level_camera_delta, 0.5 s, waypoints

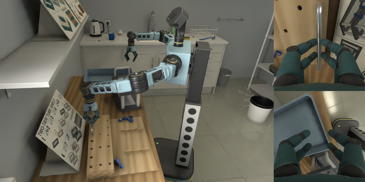R -39 645 1742, 0 100 0, 97 0 -24, 39, tips 18 -28 131, 19 28 131, -19 27 131, -19 -28 131. L -262 759 971, 0 100 0, -98 0 -17, 6, tips 19 10 130, 19 -11 131, -19 -11 131, -19 11 131. Base. Camera 859, 1 49 87, 100 -2 0

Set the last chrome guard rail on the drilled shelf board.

R500500500500500500501i500500500m500500500r500500500 L507461519500500500494t500486493i500525486m500523487r500478488 B500500500
